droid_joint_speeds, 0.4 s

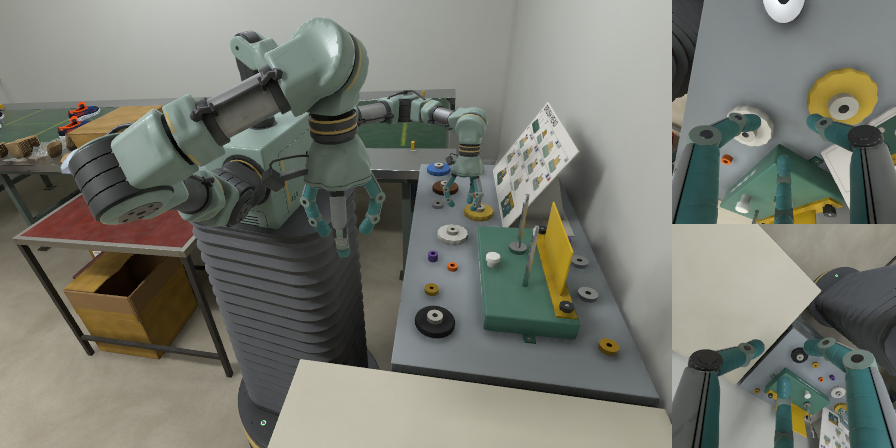R joints 154 55 -122 98 -106 137 57, 380 -357 404, 0 0 -100, -34 94 0, 52, tips 0 -34 146, 30 17 146, -29 17 146. L joints 75 63 -76 102 -118 100 82, 473 331 75, 2 -21 -98, 26 95 -20, 59, tips 0 38 147, 32 -19 146, -33 -19 146. Torso joints 358. Base. Camera 590 -799 736, -38 75 -54, 92 39 -10

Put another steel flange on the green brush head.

[0.00, 0.00, 0.00, 0.00, 0.00, 0.00, 0.00, 0.64, 0.000, 0.000, 0.000, 0.000, 0.000, 0.000, 0.000, 0.000, 0.000, -0.05, 0.42, -0.18, 0.45, -0.29, 0.03, -0.32, 0.58, 0.000, 0.000, 0.000, 0.000, 0.000, 0.000, 0.000, 0.000, 0.000, 0.000, 0.000, 0.000, 0.000]
